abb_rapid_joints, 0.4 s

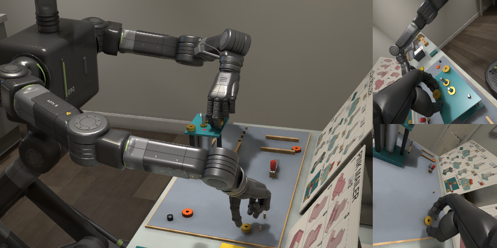R joints 85 28 -84 33 119 -67 -68, 660 -255 52, -1 1 -100, 44 90 0, 37, tips 15 21 124, 23 73 125, 6 73 126, -10 40 66, -22 39 60. L joints 80 19 -58 75 94 -84 -42, 522 6 170, 0 0 -100, 8 100 0, 31, tips 15 -24 124, 24 -70 125, 6 -69 126, -10 -40 66, -21 -39 60. Torso joints 252. Base. Camera 895 -1253 821, -31 84 -45, 94 32 -6
T_ROB_R: MoveAbsJ [85.0,28.5,-84.1,33.2,119.1,-67.4,-68.1], vmax, fine, tool0;
T_ROB_R: g_MoveTo 37.0;
T_ROB_R: Set_thumb [15.0,21.0,124.5];
T_ROB_R: Set_index [23.5,73.0,125.4];
T_ROB_R: Set_middle [6.0,73.0,125.6];
T_ROB_R: Set_ring [-9.6,40.5,65.9];
T_ROB_R: Set_little [-21.5,39.1,60.0];
T_ROB_L: MoveAbsJ [80.2,18.5,-58.3,75.1,94.4,-84.4,-42.0], vmax, fine, tool0;
T_ROB_L: g_MoveTo 30.6;
T_ROB_L: Set_thumb [15.3,-23.8,124.4];
T_ROB_L: Set_index [23.9,-69.5,125.0];
T_ROB_L: Set_middle [5.9,-69.5,125.7];
T_ROB_L: Set_ring [-9.6,-40.2,65.9];
T_ROB_L: Set_little [-21.2,-39.2,59.7];
Set_torso [251.8];
Set_base [0.0,0.0,0.0];

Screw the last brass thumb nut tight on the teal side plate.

T_ROB_R: MoveAbsJ [84.8,27.9,-83.8,31.9,118.9,-67.6,-70.1], vmax, fine, tool0;
T_ROB_R: g_MoveTo 37.2;
T_ROB_R: Set_thumb [14.6,21.0,124.3];
T_ROB_R: Set_index [23.5,73.2,125.9];
T_ROB_R: Set_middle [6.0,73.2,125.6];
T_ROB_R: Set_ring [-9.6,40.5,66.0];
T_ROB_R: Set_little [-21.3,39.0,59.5];
T_ROB_L: Set_thumb [15.3,-23.3,124.4];
T_ROB_L: Set_index [23.9,-69.6,125.0];
T_ROB_L: Set_middle [5.9,-69.4,125.8];
T_ROB_L: Set_ring [-9.6,-40.2,66.0];
T_ROB_L: Set_little [-20.7,-39.4,59.1];
Set_base [0.1,-0.1,0.0];
